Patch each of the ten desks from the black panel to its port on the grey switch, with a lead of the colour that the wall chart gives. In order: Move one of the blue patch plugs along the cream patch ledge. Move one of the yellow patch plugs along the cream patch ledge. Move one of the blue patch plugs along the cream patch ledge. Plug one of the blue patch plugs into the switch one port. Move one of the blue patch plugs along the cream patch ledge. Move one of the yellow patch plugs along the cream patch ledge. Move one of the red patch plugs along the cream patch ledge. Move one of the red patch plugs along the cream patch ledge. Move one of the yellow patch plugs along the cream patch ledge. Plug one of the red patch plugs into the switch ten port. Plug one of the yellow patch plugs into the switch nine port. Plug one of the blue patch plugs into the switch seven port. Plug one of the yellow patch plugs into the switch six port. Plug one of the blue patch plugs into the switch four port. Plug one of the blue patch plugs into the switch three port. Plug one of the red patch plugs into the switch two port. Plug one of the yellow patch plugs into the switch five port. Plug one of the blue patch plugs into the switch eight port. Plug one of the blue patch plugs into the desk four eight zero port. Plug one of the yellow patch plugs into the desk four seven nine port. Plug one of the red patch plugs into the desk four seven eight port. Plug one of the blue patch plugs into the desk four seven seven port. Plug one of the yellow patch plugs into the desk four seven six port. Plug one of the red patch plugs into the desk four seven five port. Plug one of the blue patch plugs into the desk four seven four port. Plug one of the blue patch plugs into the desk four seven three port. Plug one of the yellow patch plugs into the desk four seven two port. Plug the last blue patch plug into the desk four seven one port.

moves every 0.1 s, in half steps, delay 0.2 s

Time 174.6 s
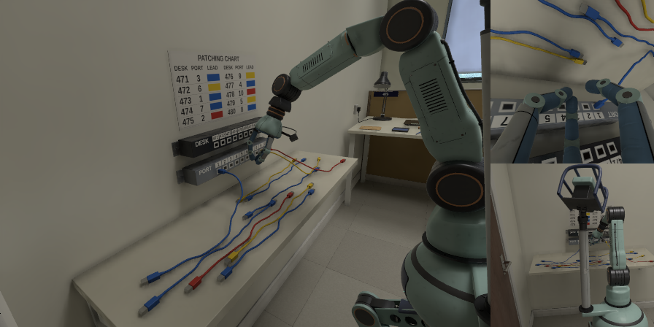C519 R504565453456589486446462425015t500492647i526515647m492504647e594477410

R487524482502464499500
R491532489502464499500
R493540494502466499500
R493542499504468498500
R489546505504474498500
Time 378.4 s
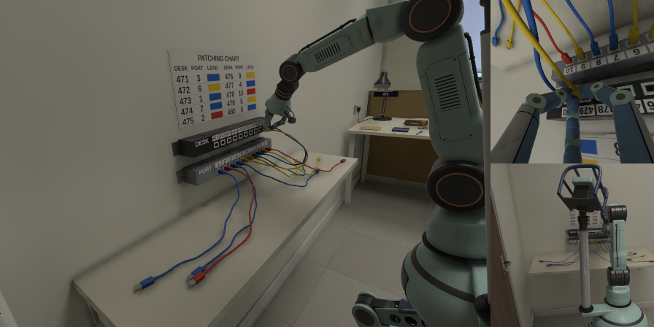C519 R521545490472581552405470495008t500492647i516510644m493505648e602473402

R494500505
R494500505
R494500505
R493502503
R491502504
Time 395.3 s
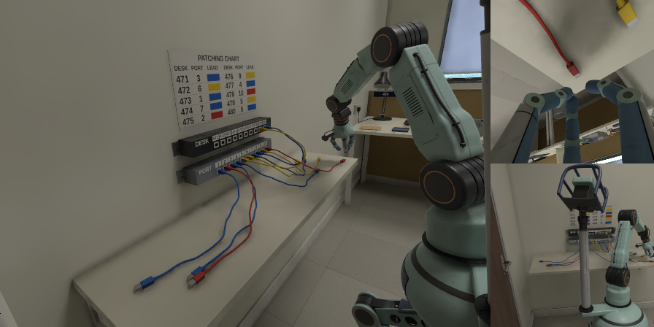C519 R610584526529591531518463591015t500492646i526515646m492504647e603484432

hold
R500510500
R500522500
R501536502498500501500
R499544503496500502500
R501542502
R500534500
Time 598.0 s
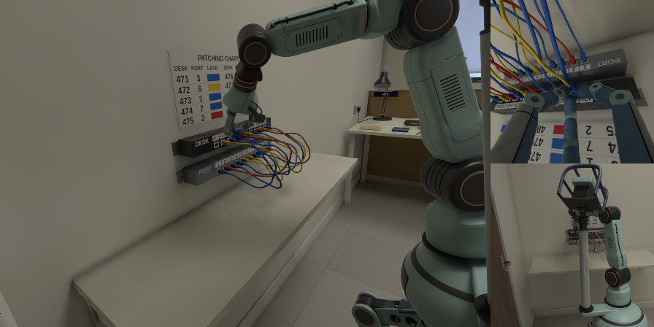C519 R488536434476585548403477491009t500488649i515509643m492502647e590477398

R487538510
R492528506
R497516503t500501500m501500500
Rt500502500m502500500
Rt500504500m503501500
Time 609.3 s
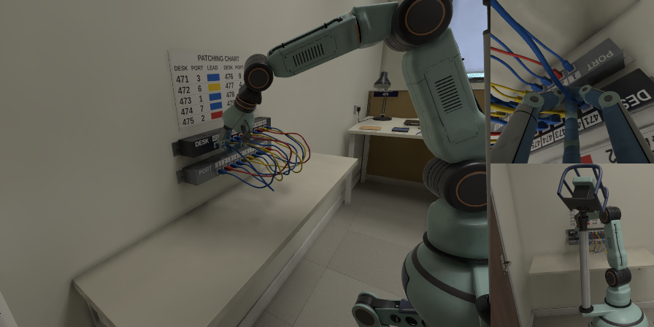C519 R483549436459585534413452513000t500489648i506499642m496501645e591476401

Ri489498494m490524506
Ri493498496m491523506
hold
Rm492523506
Ri494499497m493522506
Ri508507505m492521506
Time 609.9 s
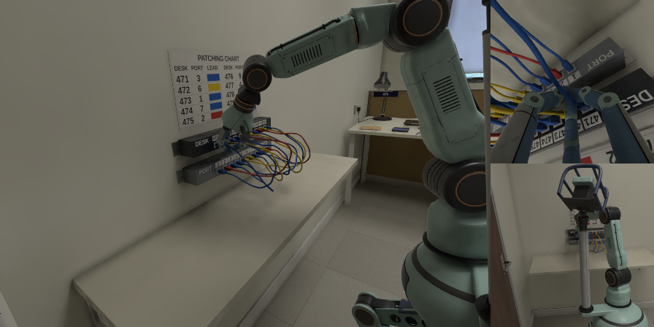C519 R482549437459585534413453514000t500489648i504500642m493502645e591476401

Ri509508502
Ri509507501m492521505
Ri510506501m492522505
Ri512507502
Ri512507502m491522505
hold
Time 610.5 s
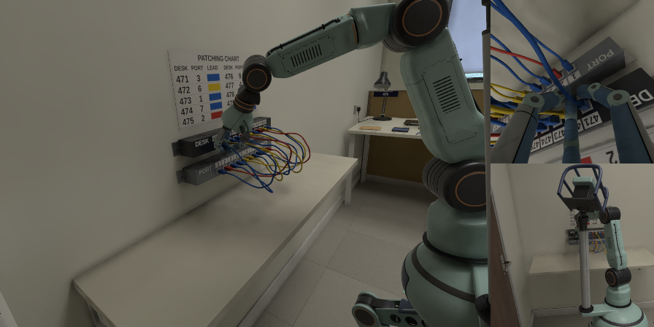C519 R482549437459585534413453514007t500490648i516509645m494501645e591477401

hold
Rm491523506
Rm492522506
hold
Rm493521506
Rm494521506
R491498504
R501500502
R513496499502500499500
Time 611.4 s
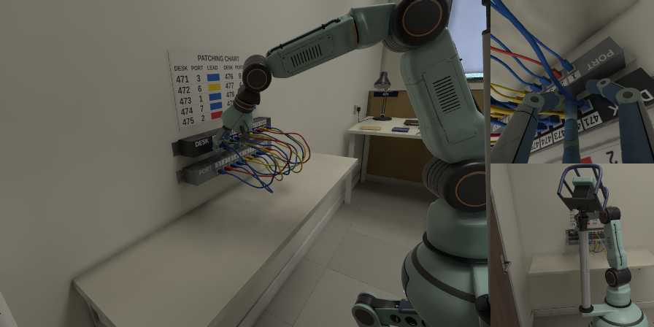C519 R482549437459585534413453514015t500490647i526515647m494502645e591477401

R519474498m493518504
R518452496500500500500m494510503
R513436485m498497499
R508432470m503487497
R503436453499500498500m505488497
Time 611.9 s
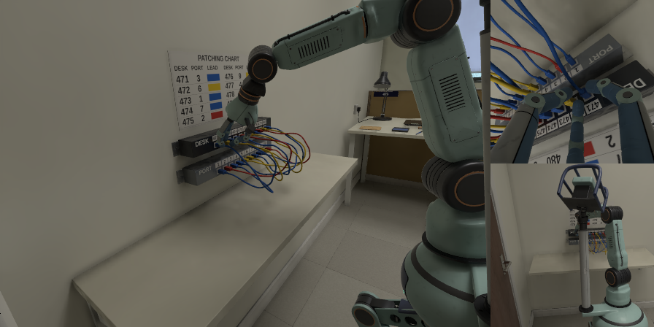C519 R486542436459585534413453513024t500492647i526515647m488518650e595475400

R500448436498498496500
R495460421498494495500
R493472411497494493500
R493476407497492493500
R494476404495492494500
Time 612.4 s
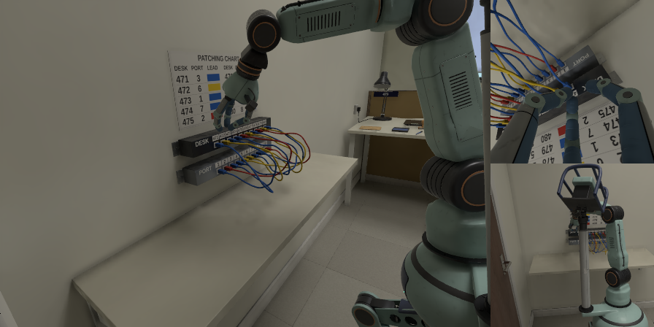C519 R487528420461586532411455512015t500492647i526515647m492505647e598473398

R495476406494492492500
R494476408496492491500
R494482428498494495500
R495488450497496497500
R497494475
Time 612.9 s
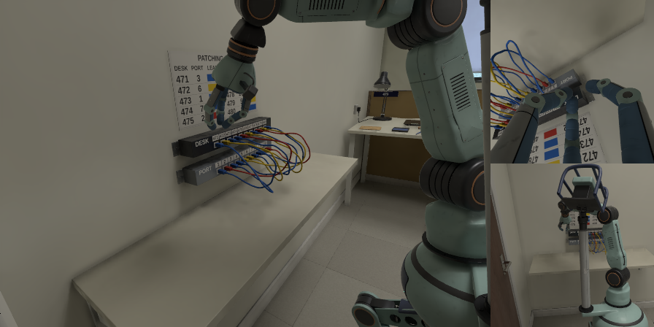C519 R485521394465590527408462507015t500492647i526515647m492505647e593475394

hold
hold
hold
Rt500482501i496498500m484509501
Rt500474501i506504500m479512500
Rt500467500i517510500m470518500
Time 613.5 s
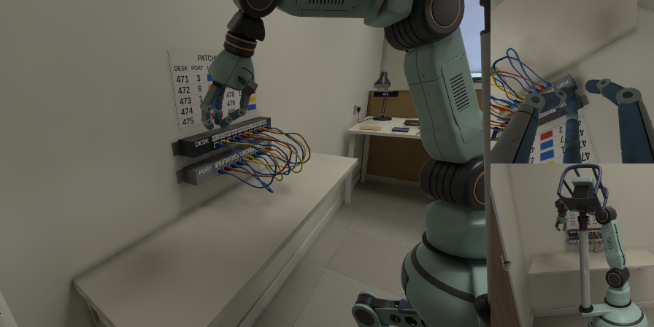C519 R485520389465590525407463506016t500491647i526515647m492505647e591475393

Rt500467500i524514501m467519500
Rt500467501i531518500m470517501
Rt500465499i528516500m471517499
Rm481511499
Ri510506499m488507499
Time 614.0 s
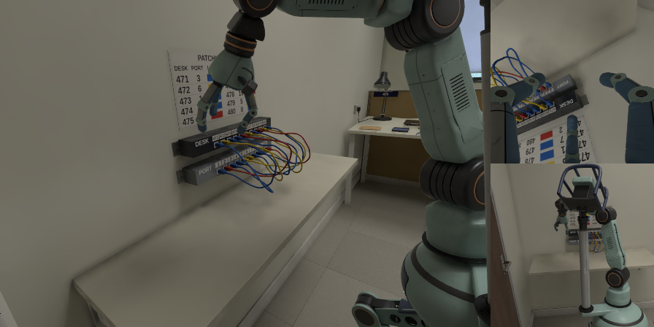C519 R485520389465590525407463506096t500444649i549528648m452528649e591475393

Rt500495499i505503499m493504499
Ri503502499m496502499
Rt500498499
Rt500499500
hold
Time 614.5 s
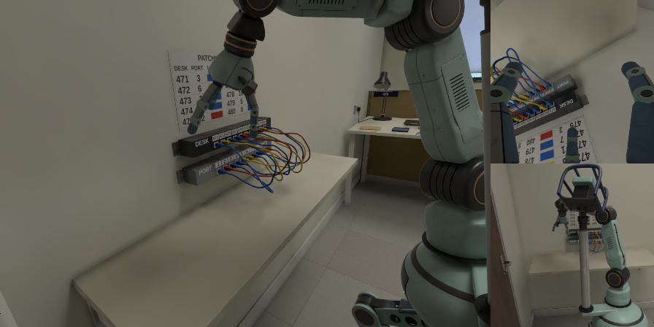C519 R485520389465590525407463506142t500419647i570541647m430541647e591475393

hold
hold
hold
hold
hold
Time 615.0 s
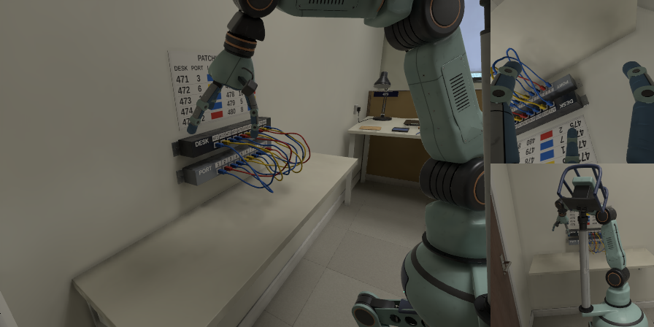C519 R485520389465590525407463506142t500418647i571541646m429541647e591475393

hold
hold
hold
hold
hold
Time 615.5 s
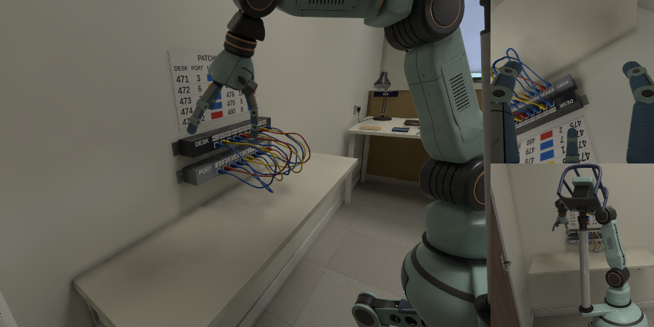C519 R485520389465590525407463506142t500418647i571541646m429541647e591475393

done
